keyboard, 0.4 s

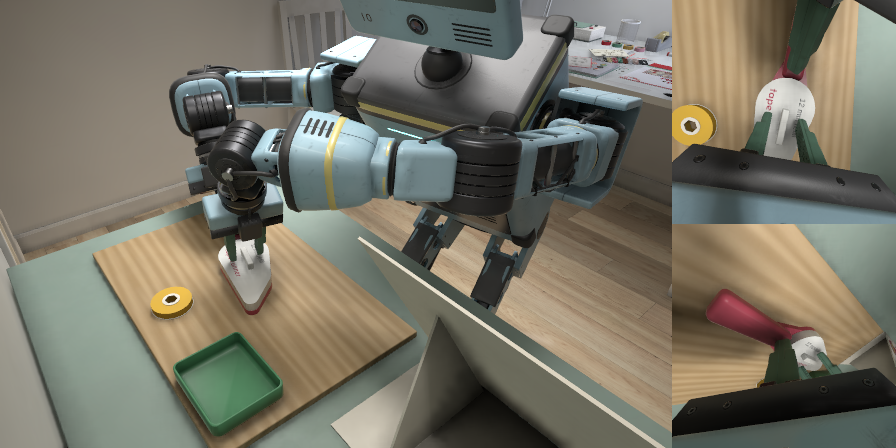R -190 496 738, 21 85 -49, 96 -27 -5, 0. L -157 487 661, -12 96 27, 92 0 40, 34. Base. Camera 544, -1 55 83, 100 1 0

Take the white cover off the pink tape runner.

R> f7 w1 L> f5
